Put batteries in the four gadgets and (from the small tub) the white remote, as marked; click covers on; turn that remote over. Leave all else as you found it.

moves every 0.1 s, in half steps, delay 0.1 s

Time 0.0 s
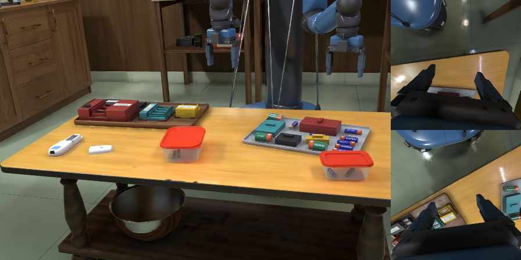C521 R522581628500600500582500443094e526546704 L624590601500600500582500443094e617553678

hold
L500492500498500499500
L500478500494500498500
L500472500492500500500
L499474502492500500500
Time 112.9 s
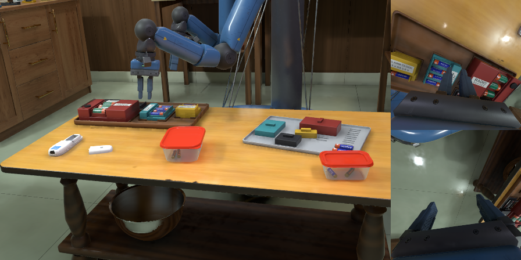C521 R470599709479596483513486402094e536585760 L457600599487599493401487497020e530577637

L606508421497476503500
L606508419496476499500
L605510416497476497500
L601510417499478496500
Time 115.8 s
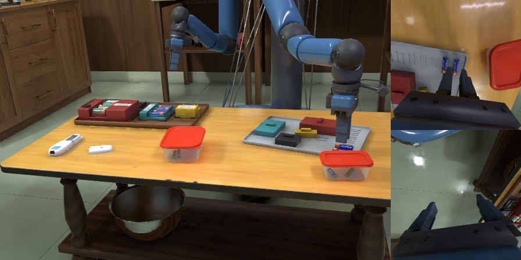C521 R470599709479596483513486402094e536585760 L594611510500600500449500414020e578553589

L498542499
L498544499
L500532500
L502516501
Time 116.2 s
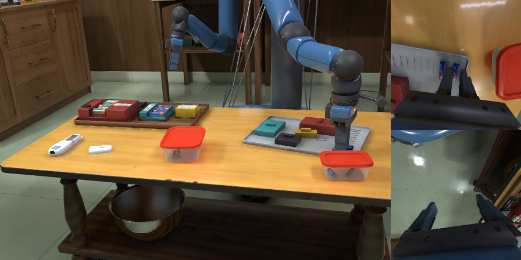C521 R470599709479596483513486402094e536585760 L594620510500600500449500414020e578553588

hold
hold
L500500500500500500480
hold
hold
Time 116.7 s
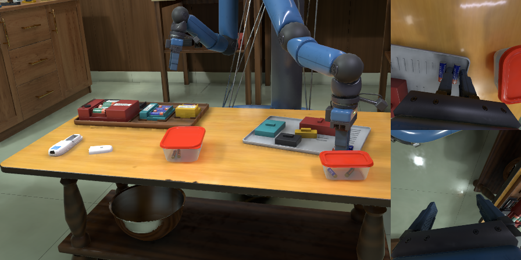C521 R470599709479596483513486402094e536585760 L594620510500600500449500414020e578553588

hold
hold
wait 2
L499498502
hold
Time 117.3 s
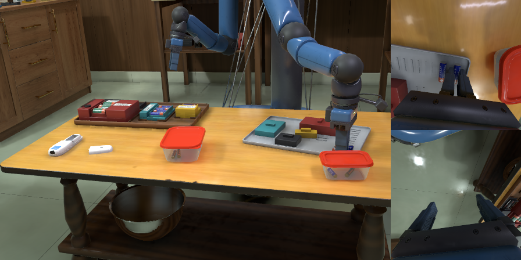C521 R470599709479596483513486402094e536585760 L594620510500600500449500414013e578553588

hold
hold
L500470500
L495442503
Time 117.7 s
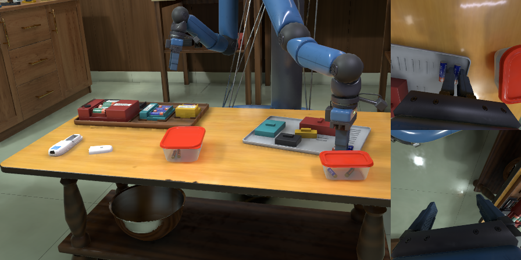C521 R470599708479596484513486402094e536585760 L594618510500600500449500414013e578553589

L466442526500498500500
L434460555
L415480572502496501500
L406494581502494501500
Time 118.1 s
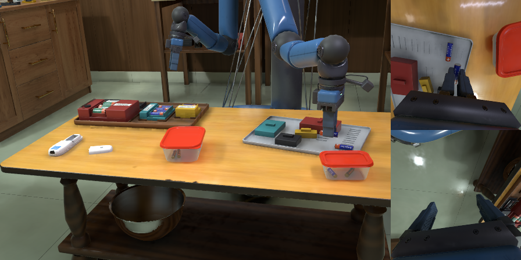C521 R470599709479596484513486402094e536585760 L582608520500600499450500413013e571564599

L403500584498496499500
L401500583494496500500
L397500576489494501500
L393500569489496503500
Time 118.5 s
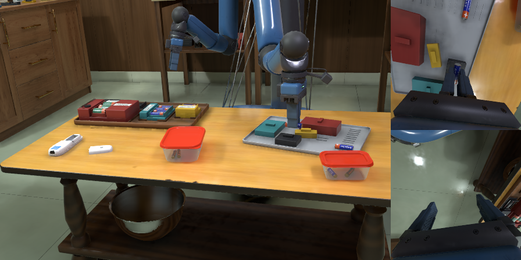C521 R470599709479596484513486402094e536585760 L561608538501600494454495411013e562576617

L386500555493496504500
L380500540497494505500
L377500534498496506500
L377500536500496506500
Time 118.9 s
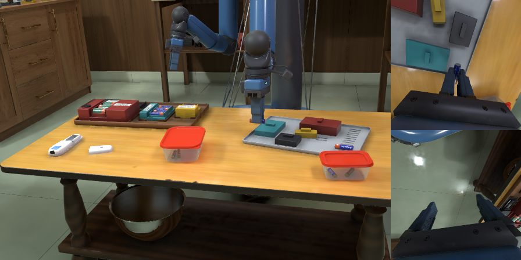C521 R470599709479596484513486402094e536585760 L532607549497599490457490410013e555580626

L379500542501496504500
L381498549501496504500
L384498556501496504500
L388498561501496504500
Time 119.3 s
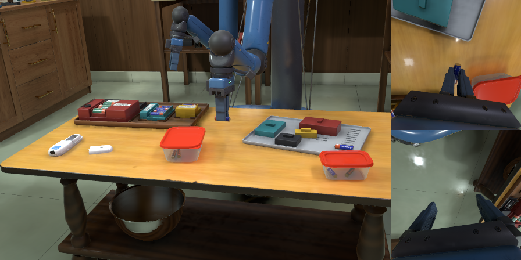C521 R470599709479596484513486402094e536585760 L507607560495599490460489409013e548580629

L393500567503496505500
L397500574503496505500
L402498581503498505500
L407498585503498505500
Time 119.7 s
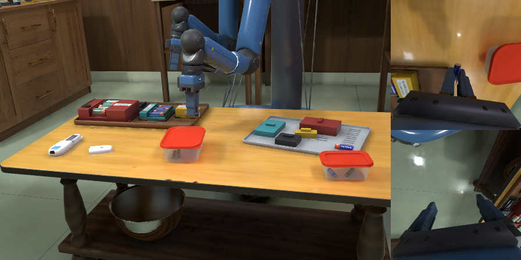C521 R470599709479596484513486402094e536585760 L487607575493599491463489408013e542580634

L414498591503496505500
L419498596505496505500
L423500602505496503500
L429498605505496503500
